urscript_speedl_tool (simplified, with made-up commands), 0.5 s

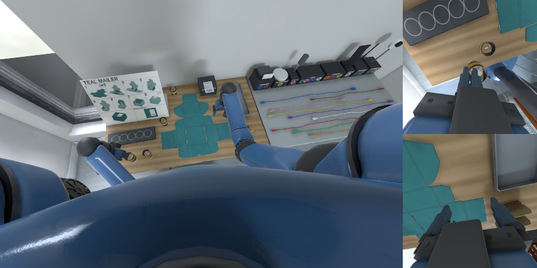R 131 816 468, 0 100 0, 99 0 12, 94. L -395 760 187, 12 99 10, 94 -8 -34, 8. Base. Camera 1690, 0 93 37, 100 0 0

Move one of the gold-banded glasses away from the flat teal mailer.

right: speedl(in_tool([0.000, 0.000, 0.000, 0.00, 0.00, 0.00]), a=5)
right: rq_move(0)
left: speedl(in_tool([-0.025, -0.024, 0.121, 0.00, 0.00, 0.00]), a=5)
left: rq_move(240)
set_base([0.000, 0.000, 0.000])
